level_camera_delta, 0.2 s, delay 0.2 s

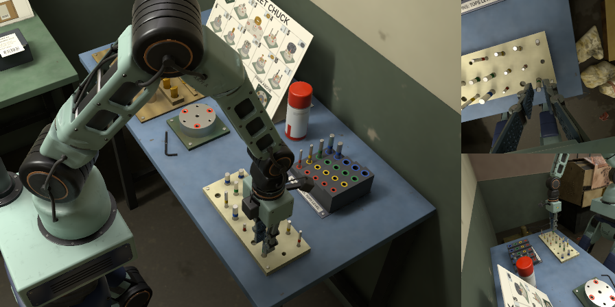R 68 1019 683, 0 100 1, 52 1 -85, 22. Base. Camera 1080, 0 74 68, 100 1 0

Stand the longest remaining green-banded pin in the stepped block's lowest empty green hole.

R500500500500500500478 B500500500
